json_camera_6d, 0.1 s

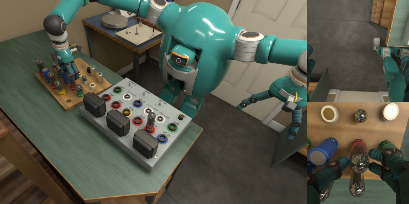R -388 -123 815, -11 68 72, 79 50 -36, 29, tips 0 -22 146, 12 24 147, -12 24 147. L 333 50 521, -11 68 73, -79 -51 35, 126, tips 0 75 145, 12 -74 147, -12 -74 147. Base. Camera 650, 11 -68 -73
{"right": {"position": [-0.388, -0.123, 0.815], "rotation": [0.609, -0.531, 0.589, 0.786, 0.505, -0.358], "gripper": 0.029, "thumb": [0.000, -0.022, 0.146], "index": [0.012, 0.024, 0.147], "middle": [-0.012, 0.024, 0.147]}, "left": {"position": [0.333, 0.050, 0.521], "rotation": [-0.607, 0.537, -0.587, -0.788, -0.505, 0.353], "gripper": 0.126, "thumb": [0.000, 0.075, 0.145], "index": [0.012, -0.074, 0.147], "middle": [-0.012, -0.074, 0.147]}, "base": [0.000, 0.000, 0.000]}

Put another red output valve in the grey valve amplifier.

{"right": {"position": [-0.389, -0.119, 0.819], "rotation": [0.608, -0.531, 0.590, 0.786, 0.504, -0.357], "gripper": 0.019, "thumb": [0.000, -0.016, 0.146], "index": [0.012, 0.019, 0.147], "middle": [-0.012, 0.019, 0.147]}, "left": {"position": [0.333, 0.050, 0.521], "rotation": [-0.607, 0.537, -0.587, -0.788, -0.505, 0.353], "gripper": 0.126, "thumb": [0.000, 0.075, 0.145], "index": [0.012, -0.074, 0.147], "middle": [-0.012, -0.074, 0.147]}, "base": [0.000, 0.000, 0.000]}
